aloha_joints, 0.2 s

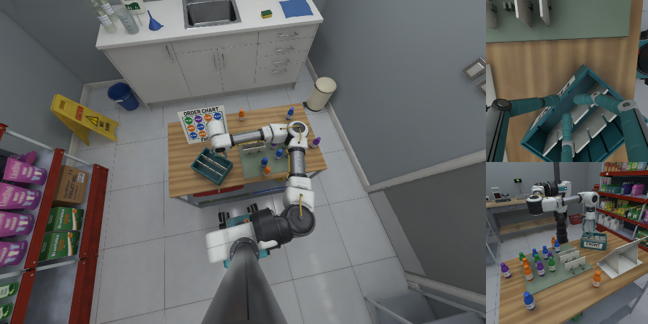R joints 85 27 -87 117 83 -92 -54, 494 9 924, 2 1 -100, -81 58 -1, 24, tips 0 -19 200, 16 9 200, -16 9 199. Torso joints 355. Base. Camera 63 -17 1854, 36 -9 -93, -24 -97 0
[1.485, 0.471, -1.518, 2.047, 1.450, -1.608, -0.951, 0.14, 0.000, -0.019, 0.200, 0.016, 0.009, 0.200, -0.016, 0.009, 0.199, 0.355, 0.000, 0.000, 0.000]

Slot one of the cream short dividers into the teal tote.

[1.485, 0.646, -1.511, 2.104, 1.472, -1.601, -1.278, 0.14, 0.000, -0.019, 0.200, 0.017, 0.009, 0.199, -0.016, 0.009, 0.199, 0.354, 0.000, 0.000, 0.000]
